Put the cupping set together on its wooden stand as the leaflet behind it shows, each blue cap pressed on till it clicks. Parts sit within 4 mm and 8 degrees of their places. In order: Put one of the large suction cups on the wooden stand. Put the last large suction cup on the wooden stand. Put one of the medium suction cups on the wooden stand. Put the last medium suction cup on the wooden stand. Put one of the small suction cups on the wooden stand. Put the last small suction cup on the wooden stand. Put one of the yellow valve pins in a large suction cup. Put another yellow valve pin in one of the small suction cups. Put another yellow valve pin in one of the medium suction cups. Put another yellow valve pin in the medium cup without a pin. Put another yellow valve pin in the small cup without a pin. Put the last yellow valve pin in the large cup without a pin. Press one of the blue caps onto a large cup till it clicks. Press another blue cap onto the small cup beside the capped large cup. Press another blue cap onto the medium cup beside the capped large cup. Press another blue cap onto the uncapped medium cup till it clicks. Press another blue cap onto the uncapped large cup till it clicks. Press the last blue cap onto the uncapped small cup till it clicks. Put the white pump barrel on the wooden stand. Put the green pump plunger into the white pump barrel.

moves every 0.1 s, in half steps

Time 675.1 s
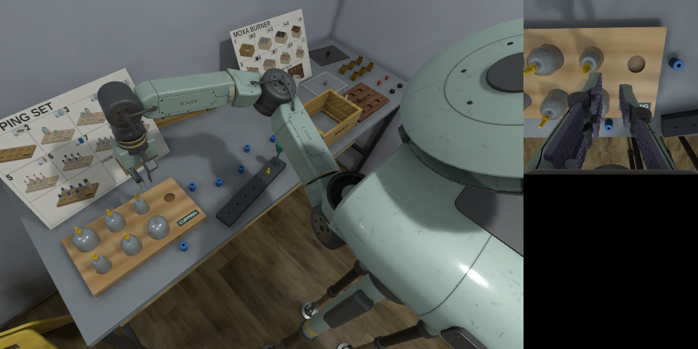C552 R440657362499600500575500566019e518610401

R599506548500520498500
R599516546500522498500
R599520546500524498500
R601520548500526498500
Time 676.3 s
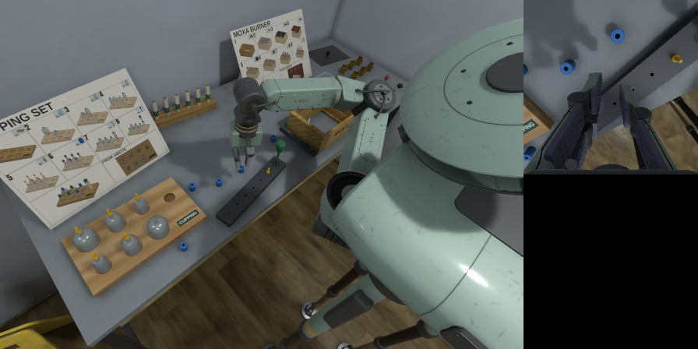C552 R504668392499600500599501516019e590616410

R599520546500522498500
R591526543500520498500
R576536536500516498500
R556542525500510498500
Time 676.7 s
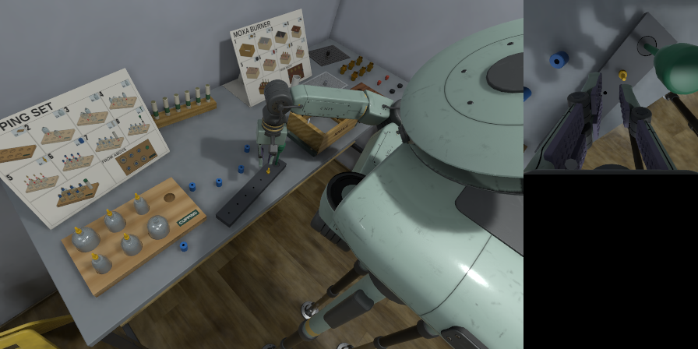C552 R522675400500600500600500502019e610624401

R531540514
R510528505
hold
R500502500
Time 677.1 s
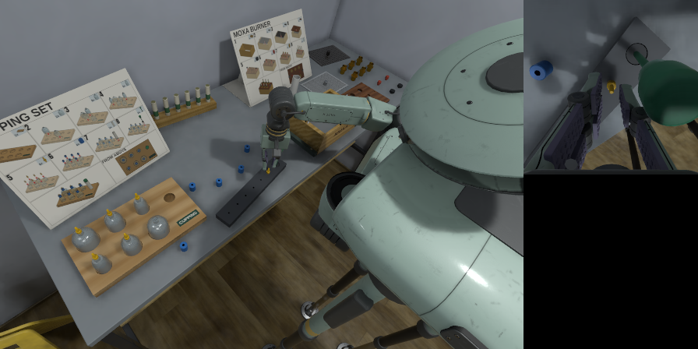C552 R525680401500600500600500502019e614627399

hold
hold
R500514500
R500526502
R500528502
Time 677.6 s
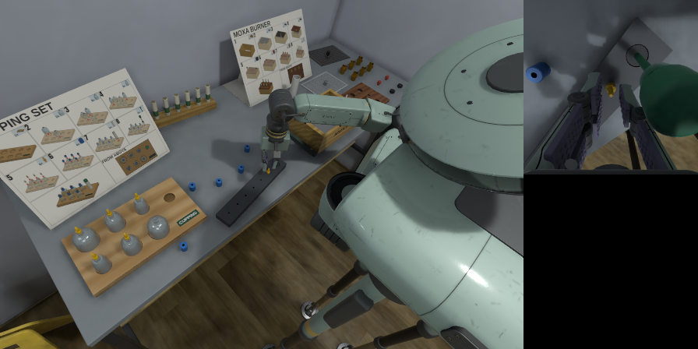C552 R525682401500600500600500502019e615628400

R500522500
R500512498
hold
hold
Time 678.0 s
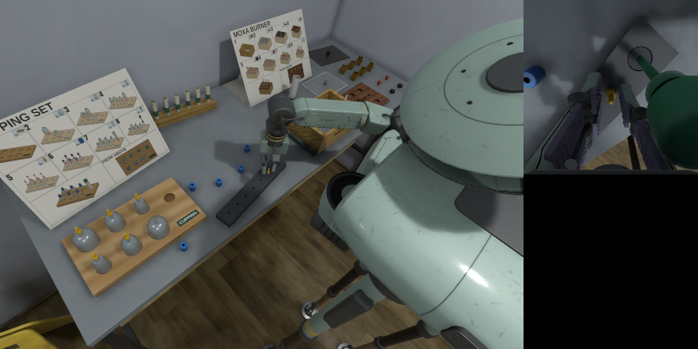C552 R525685401500600500600500502019e615630400

R500500500500500500481
hold
hold
hold
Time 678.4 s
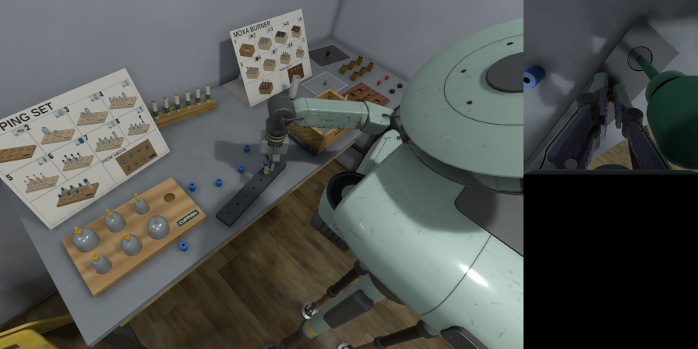C552 R525685401500600500600500502006e615630400

hold
hold
hold
hold
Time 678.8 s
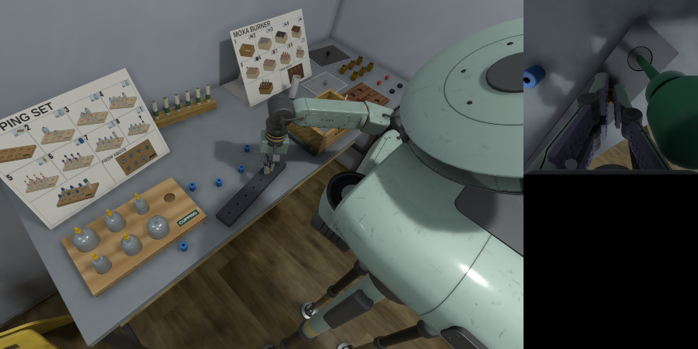C552 R525685401500600500600500502005e615630400

R500496500
R500478500
R498458498
R483438487500496500500
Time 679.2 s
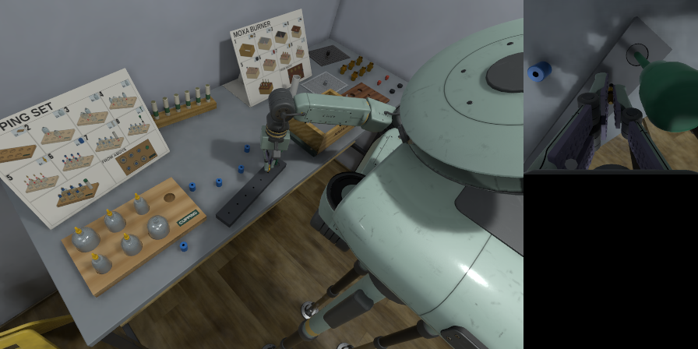C552 R524679401500600500600500502005e614628399

R462428472500492500500e459450516
R437442456500486500500e434450530
R421462443498482500500e412458539
R410476435498478500500
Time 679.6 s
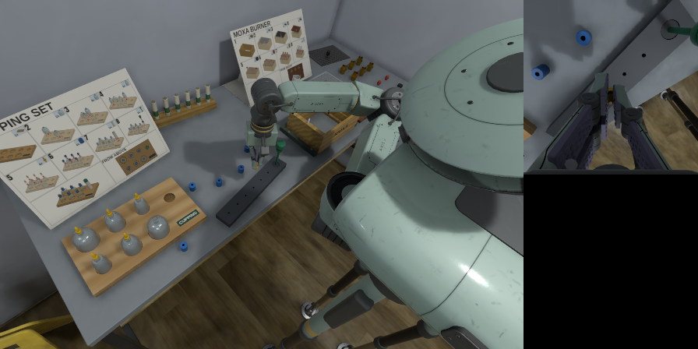C552 R510668391501600500599499513005e601618405

R408480433500476500500
R410484433500476502500
R410486433498476502500
R410486433498476502500
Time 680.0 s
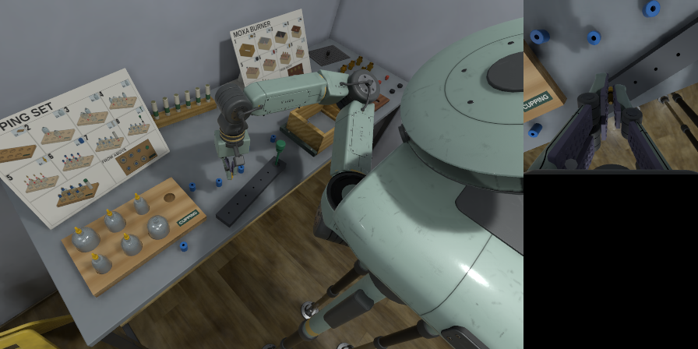C552 R491664377501600500595499531005e576611412

R408484433500474502500
R408484431500474502500e368508504
R408484433500474502500e372516497
R408486433498474500500
